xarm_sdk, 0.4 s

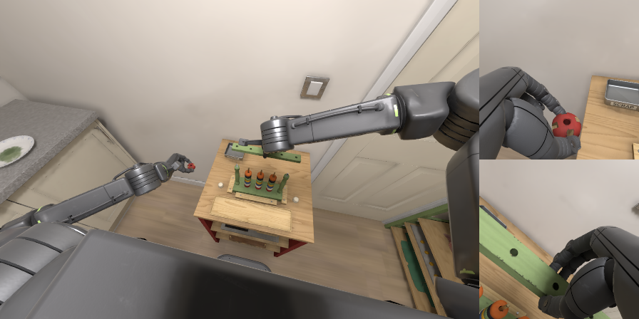R 484 0 1113, 0 0 -100, 100 -1 0, 23, tips 12 21 105, 20 57 105, 5 57 105, -8 36 47, -18 35 43. L 415 272 1034, 33 -47 -82, -82 -57 0, 15, tips 14 -21 104, 13 -58 105, 6 -38 53, -8 -36 47, -18 -35 43. Base. Head 12 54. Camera 125 17 1547, 57 12 -81, 21 -98 0
right.set_servo_cartesian([484.3, 0.3, 1112.6, 179.8, -0.2, 89.6])
right.set_gripper_position(245)
right.move_thumb(12.5, 21.2, 104.7)
right.move_index(20.2, 56.8, 105.0)
right.move_middle(5.2, 57.3, 105.4)
right.move_ring(-8.2, 36.4, 46.8)
right.move_little(-18.2, 35.0, 42.5)
left.set_servo_cartesian([415.1, 272.2, 1034.4, 180.0, -34.9, -55.2])
left.set_gripper_position(153)
left.move_thumb(13.6, -20.9, 104.2)
left.move_index(13.4, -57.7, 105.2)
left.move_middle(5.7, -38.3, 52.5)
left.move_ring(-8.4, -36.0, 47.3)
left.move_little(-18.3, -35.5, 43.0)
base.move(0.0, 0.0, 0.0)
head.move(12.0, 54.1)

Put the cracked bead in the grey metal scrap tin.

right.set_servo_cartesian([484.1, 0.1, 1069.8, 179.8, -0.2, 89.6])
right.set_gripper_position(89)
right.move_thumb(14.0, 36.1, 100.8)
right.move_index(19.1, 48.8, 102.8)
right.move_middle(5.5, 51.3, 103.5)
right.move_ring(-8.3, 36.5, 46.6)
right.move_little(-17.9, 35.0, 42.6)
left.set_servo_cartesian([414.5, 272.2, 991.5, 180.0, -34.9, -55.1])
left.set_gripper_position(2)
left.move_thumb(14.9, -37.3, 99.7)
left.move_index(15.0, -41.2, 100.3)
left.move_middle(5.7, -37.9, 52.9)
left.move_ring(-8.6, -35.4, 46.9)
left.move_little(-17.8, -35.0, 43.0)
base.move(0.0, -0.2, 0.0)
